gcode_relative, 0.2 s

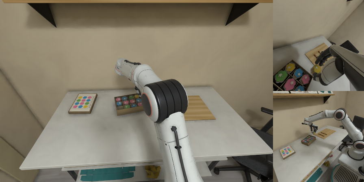R 724 61 147, 2 -5 -100, 32 -95 6, 38, tips 21 39 176, 34 96 178, 9 99 177, -14 60 79, -31 60 72. Base. Camera 29 153 699, 80 -4 -60, -5 -100 0

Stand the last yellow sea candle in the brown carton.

G91 G1 X-10.2 Y46.8 Z-1.8 A-0.4 B0.0 C-1.9 S22.7
